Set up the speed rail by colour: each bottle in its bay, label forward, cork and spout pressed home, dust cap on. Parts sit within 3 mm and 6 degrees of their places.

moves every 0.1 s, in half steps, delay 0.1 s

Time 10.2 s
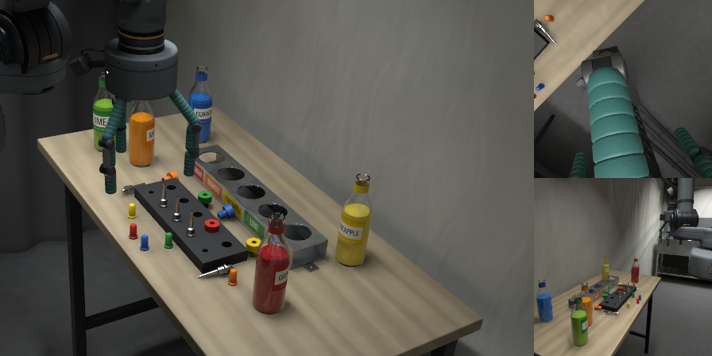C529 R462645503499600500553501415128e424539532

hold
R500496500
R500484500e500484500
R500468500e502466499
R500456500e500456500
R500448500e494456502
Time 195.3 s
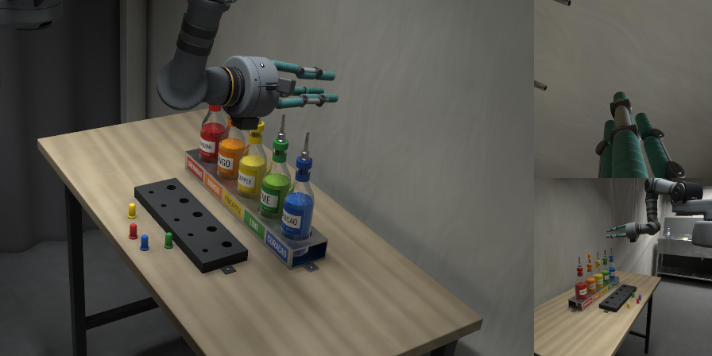C529 R535634569581530550468450581021e478554531

R468556477507544575500
R442580474504548572500
R422596478502548568500
R410602486501542563500
R402604495501534556500
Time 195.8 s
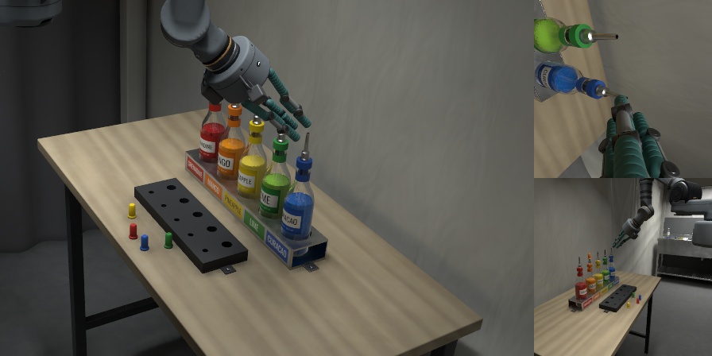C529 R518656563560577521538449577021e470540547

R396604503499528551500
R395600507497524545500
R394598510497522543500
R395594507496520541500
R394592504494520540500
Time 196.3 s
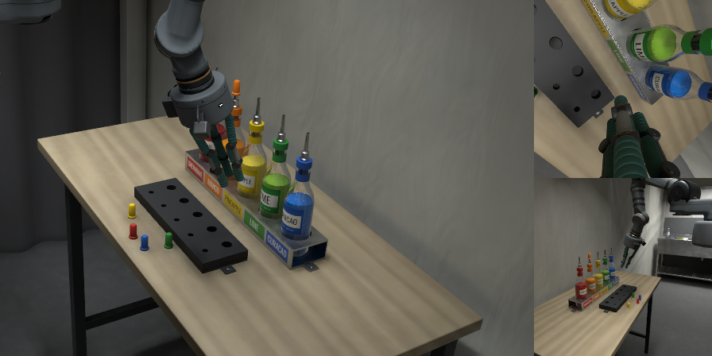C529 R489683565526596509572474564021e476554558

R398588500492520536500
R410580501492516530500
R431566501493512523500
R456546499495508516500
R479524498498504507500
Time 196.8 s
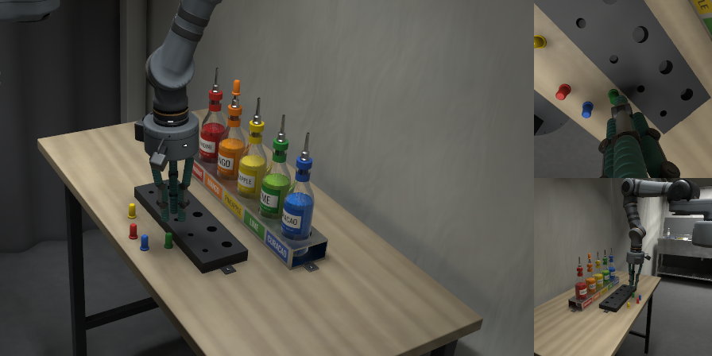C529 R467703564502600500584498554021e479572567

R491510499499502503500
hold
hold
R500500500
R500502500
R499518498
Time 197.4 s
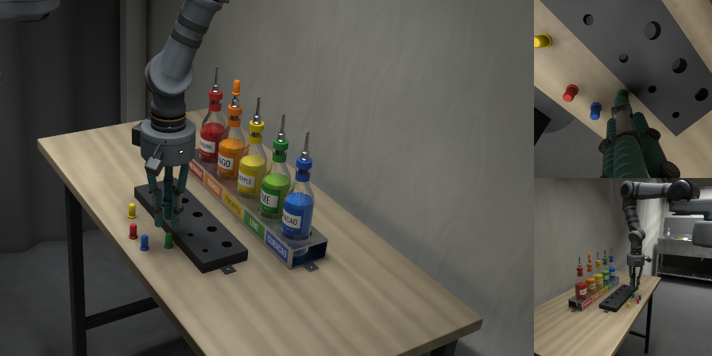C529 R466704564501600500585500553021e479573567

R499534496
R499538498
R500534500
R500528500
R500522500
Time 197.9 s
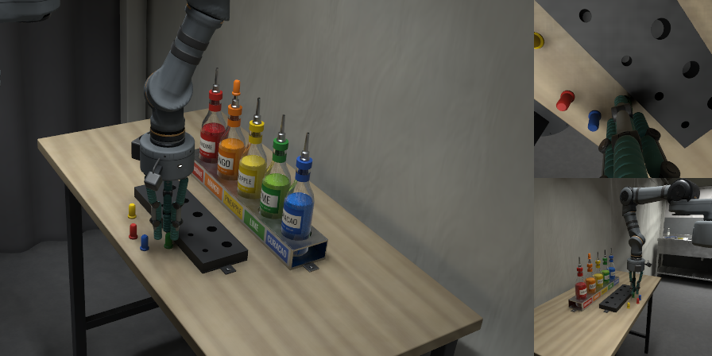C529 R466713564500600500585500553021e480583567

R500516500
R500512500
hold
hold
hold
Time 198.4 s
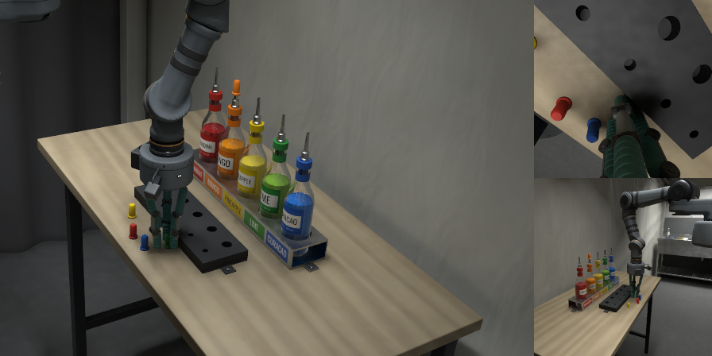C529 R466716564501600500585500553021e480586567

hold
R503500501501500502496
R504500501501500502486
hold
hold
hold
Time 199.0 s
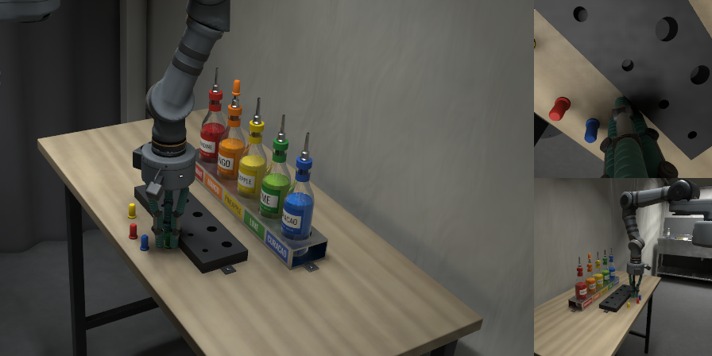C529 R466716564500600500585500553016e480585567

hold
hold
hold
hold
hold
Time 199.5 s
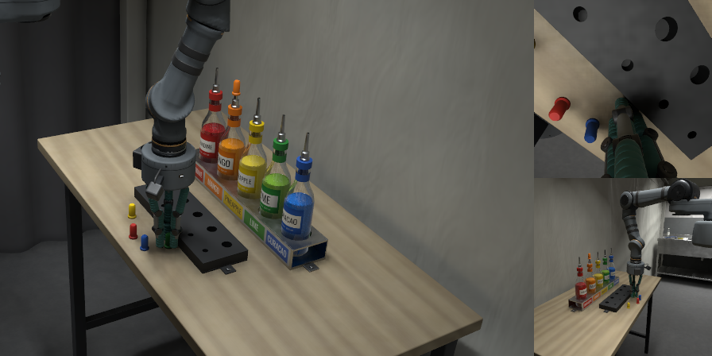C529 R466716564500600500585500553015e480585567

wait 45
R500498500
R500484500
R501464502
R503438501
R509418503
R516408505
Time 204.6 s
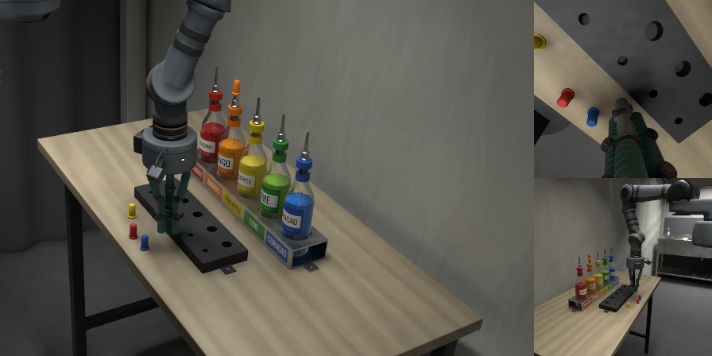C529 R468703564500600500585500553015e479572567

R525404507
R535406510
R542410514
R552412517
R556416518
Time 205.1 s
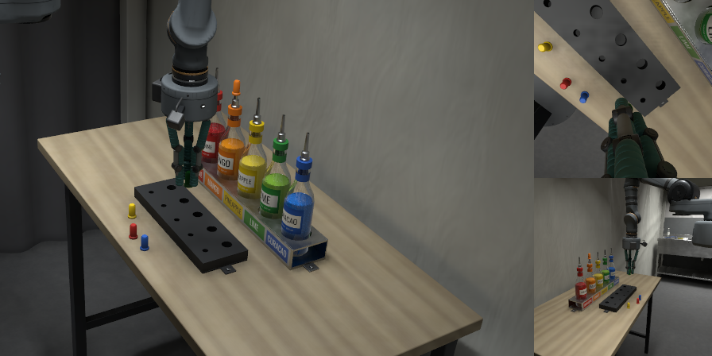C529 R478677568500600500584500553015e470545565

R560418517
R565420520
R568424523
R571430526
R575436531
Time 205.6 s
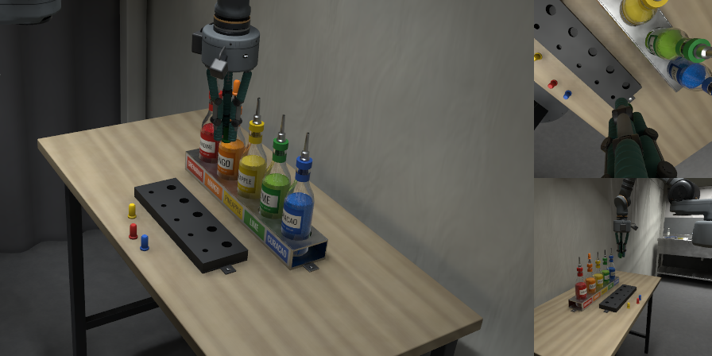C529 R495656573500600500585500553015e462535563

R578444536
R580458540
R577470539
R562484531
R543494524
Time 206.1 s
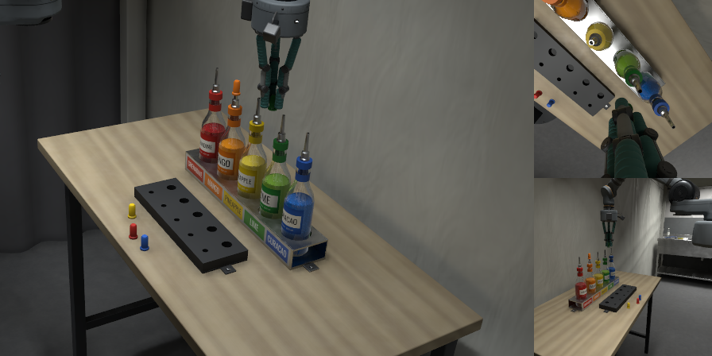C529 R515645583499600499585501553015e468542566

R521498512
hold
hold
R500500500
hold
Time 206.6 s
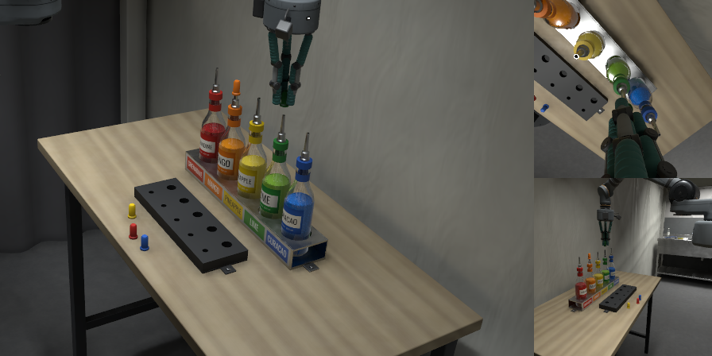C529 R517645585500600500585500553015e469544567

hold
hold
hold
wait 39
R501514502
R501528504
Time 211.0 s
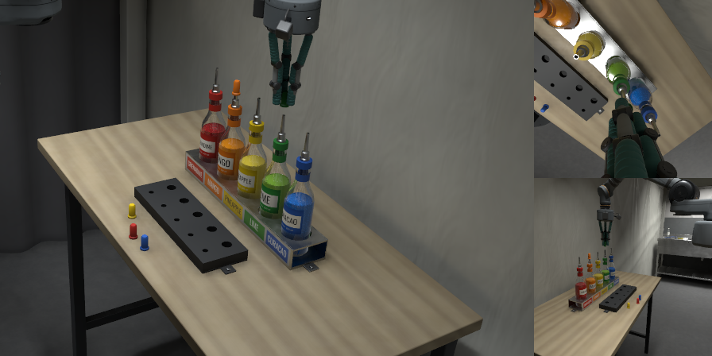C529 R517646585500600500585500553015e469545567

R501528502
R500522500
R498518501
R498520501
R498522501
